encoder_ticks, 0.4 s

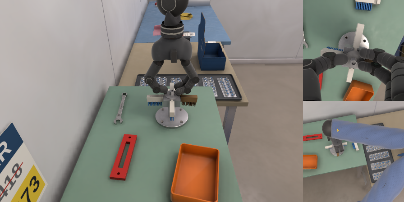R joints -16 128 17 126 -64 27 -22, 564 -454 978, 1 1 -100, -97 24 -1, 20, tips 0 -22 159, 15 20 160, -15 21 160. Torso joints 540. Base. Camera 767 70 1360, -20 -78 -59, -96 29 -5
1863,3506,2246,3486,1323,2350,1801,20,0,-22,159,15,20,160,-15,21,160,540,0,0,2048

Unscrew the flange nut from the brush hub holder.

1855,3483,2276,3496,1290,2341,2312,21,0,-23,159,15,20,160,-15,21,160,540,0,0,2048
